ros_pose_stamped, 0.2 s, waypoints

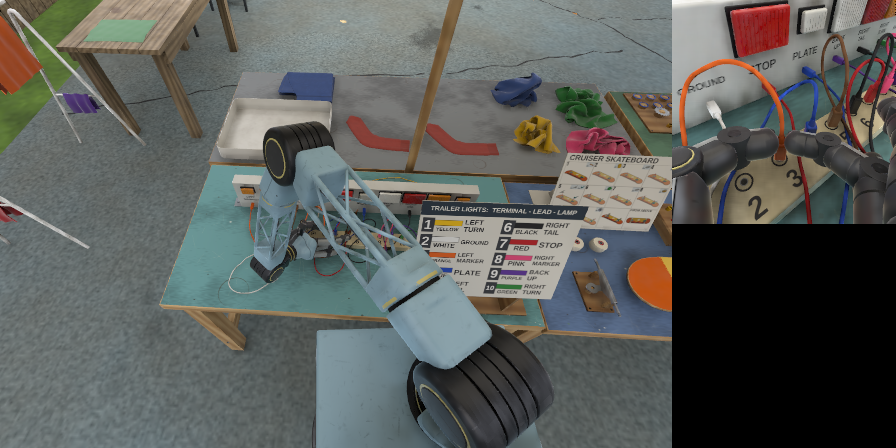R 644 226 915, 69 -63 -35, -68 -73 -2, 4, tips 0 -17 158, 30 95 176, 0 11 161, -30 94 177. Base. Head -2 57. Camera 10 202 1911, 55 -2 -83, -3 -100 0
pose: {position: {x: 0.6443, y: 0.2261, z: 0.9152}, orientation: {x: 0.763, y: -0.306, z: 0.533, w: 0.202}}
gripper: {position: 0.0042}
thumb: {thumb_x: 0.0000, thumb_y: -0.0169, thumb_z: 0.1581}
index: {index_x: 0.0303, index_y: 0.0948, index_z: 0.1765}
middle: {middle_x: 0.0000, middle_y: 0.0106, middle_z: 0.1608}
ring: {ring_x: -0.0303, ring_y: 0.0944, ring_z: 0.1766}
base: {forward: 0.0000, left: 0.0000, turn_left: 0.000}
head: {pan: -0.027, tilt: 0.988}

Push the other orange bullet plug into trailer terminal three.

pose: {position: {x: 0.6446, y: 0.2254, z: 0.9117}, orientation: {x: 0.763, y: -0.306, z: 0.532, w: 0.202}}
gripper: {position: 0.0000}
thumb: {thumb_x: 0.0000, thumb_y: -0.0069, thumb_z: 0.1521}
index: {index_x: 0.0303, index_y: 0.0947, index_z: 0.1766}
middle: {middle_x: 0.0000, middle_y: -0.0064, middle_z: 0.1508}
ring: {ring_x: -0.0303, ring_y: 0.0939, ring_z: 0.1762}
base: {forward: 0.0000, left: 0.0001, turn_left: 0.000}
head: {pan: -0.029, tilt: 0.987}
